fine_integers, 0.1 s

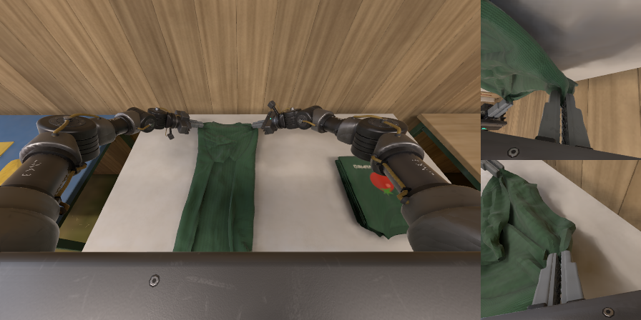R 740 -75 89, 41 73 -55, 90 -42 12, 4. L 744 205 89, 42 -73 -54, 90 43 12, 4. Base. Head 0 55. Camera 123 0 660, 57 0 -82, 0 -100 0
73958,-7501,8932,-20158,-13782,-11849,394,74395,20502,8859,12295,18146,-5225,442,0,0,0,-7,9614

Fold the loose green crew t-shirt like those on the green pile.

72751,-7565,10060,-18484,-15260,-12265,576,73191,20681,10081,13671,16480,-5443,0,-8,1,0,-7,9612
